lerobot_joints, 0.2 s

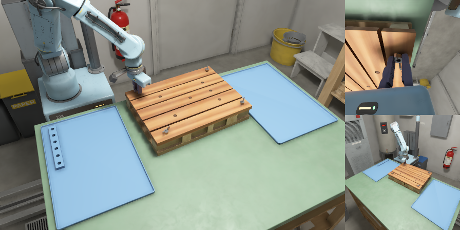R joints -4 26 51 122 -41 53 -49, 341 282 97, -1 0 -100, -95 -32 1, 16. Torso joints 487. Base. Camera 1233 39 821, -66 30 -69, 41 91 0
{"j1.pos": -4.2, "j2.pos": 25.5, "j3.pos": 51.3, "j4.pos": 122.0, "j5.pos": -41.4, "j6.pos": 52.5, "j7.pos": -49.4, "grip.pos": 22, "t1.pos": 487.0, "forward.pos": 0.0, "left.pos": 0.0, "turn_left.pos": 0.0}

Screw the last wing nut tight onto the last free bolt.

{"j1.pos": -7.8, "j2.pos": 24.2, "j3.pos": 46.7, "j4.pos": 121.9, "j5.pos": -38.0, "j6.pos": 50.9, "j7.pos": -33.5, "grip.pos": 16, "t1.pos": 486.8, "forward.pos": 0.0, "left.pos": 0.0, "turn_left.pos": 0.0}
